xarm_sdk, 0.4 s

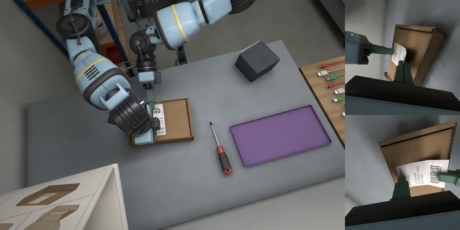R 686 -111 90, 0 14 -99, -100 8 1, 0. L 591 -101 98, 81 -7 -58, -58 4 -81, 0. Base. Camera 846 -47 703, -32 2 -95, 18 98 -4
right.set_servo_cartesian([686.0, -110.9, 89.6, 179.6, 7.9, -94.7])
right.set_gripper_position(0)
left.set_servo_cartesian([590.8, -101.0, 98.1, -125.6, -0.4, -94.3])
left.set_gripper_position(1)
base.move(0.0, 0.0, 0.0)

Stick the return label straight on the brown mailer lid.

right.set_servo_cartesian([686.2, -110.2, 79.4, 179.6, 8.0, -94.7])
right.set_gripper_position(2)
left.set_servo_cartesian([590.8, -100.9, 99.3, -125.6, -0.4, -94.8])
left.set_gripper_position(140)
base.move(0.0, 0.2, 0.0)
